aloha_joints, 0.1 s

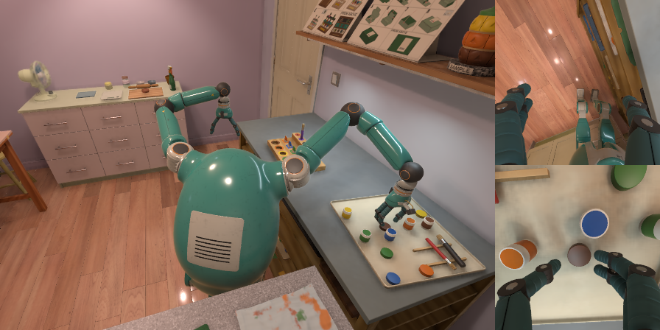R joints 150 63 94 114 64 66 -72, 101 -616 49, 1 0 -100, -37 93 0, 47, tips 0 -33 145, 12 32 147, -12 31 146. L joints 126 68 -71 102 -71 100 -25, 494 164 149, 0 0 -100, 0 -100 0, 126, tips 0 75 145, 12 -74 147, -12 -74 147. Torso joints 361. Base. Camera -716 -212 796, 81 17 -56, 21 -98 1
[2.207, 1.191, -1.237, 1.776, -1.242, 1.754, -0.445, 1.00, 0.000, 0.075, 0.145, 0.012, -0.074, 0.147, -0.012, -0.074, 0.147, 2.622, 1.102, 1.634, 1.984, 1.125, 1.149, -1.255, 0.37, 0.000, -0.033, 0.145, 0.012, 0.032, 0.147, -0.012, 0.031, 0.146, 0.361, 0.000, 0.000, 0.000]

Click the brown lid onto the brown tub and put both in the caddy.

[2.207, 1.191, -1.238, 1.776, -1.242, 1.754, -0.445, 1.00, 0.000, 0.075, 0.145, 0.012, -0.074, 0.147, -0.012, -0.074, 0.147, 2.618, 1.107, 1.648, 1.988, 1.133, 1.135, -1.258, 0.37, 0.000, -0.033, 0.145, 0.012, 0.032, 0.147, -0.012, 0.031, 0.146, 0.361, 0.000, 0.000, 0.000]
